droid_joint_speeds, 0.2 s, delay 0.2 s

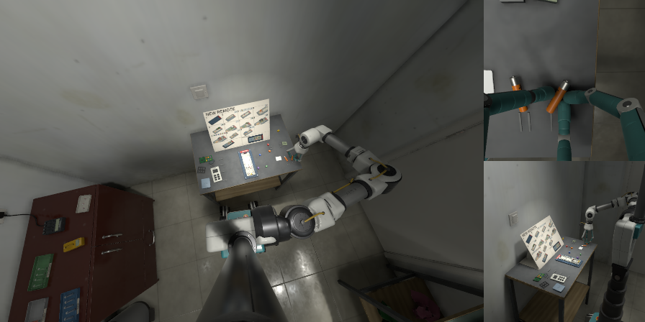R joints 97 78 -120 98 -93 65 -46, 426 -437 13, 0 0 -100, -41 -91 0, 8, tips 0 -20 199, 5 3 200, -5 3 200. Torso joints 393. Base. Camera 45 -19 1072, 36 -4 -93, -14 -99 -1

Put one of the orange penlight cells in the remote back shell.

[0.00, 0.01, 0.01, 0.01, 0.00, 0.01, 0.00, 1.00, 0.000, 0.001, -0.004, -0.021, -0.012, -0.011, 0.019, -0.014, -0.011, 0.000, 0.000, 0.000, 0.00]
